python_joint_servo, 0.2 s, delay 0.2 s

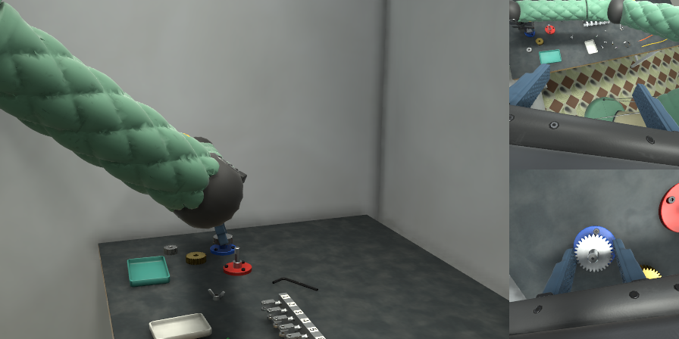R joints 45 30 -52 72 -145 89 -84, 904 -307 40, 11 -24 -97, -91 -42 0, 49. L joints 151 45 -126 144 -51 25 -3, 451 10 638, 11 -67 -73, -98 -20 4, 110. Torso joints 919. Camera -383 -874 530, 91 34 -23, 35 -94 -1
right.servo_j([0.783, 0.519, -0.912, 1.265, -2.525, 1.550, -1.468])
right.gripper.move(0.049)
left.servo_j([2.633, 0.785, -2.207, 2.506, -0.886, 0.437, -0.049])
left.gripper.move(0.110)
torso.move(0.919)

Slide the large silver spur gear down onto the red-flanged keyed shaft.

right.servo_j([0.786, 0.524, -0.912, 1.276, -2.522, 1.560, -1.465])
right.gripper.move(0.033)
left.servo_j([2.634, 0.785, -2.207, 2.507, -0.886, 0.436, -0.049])
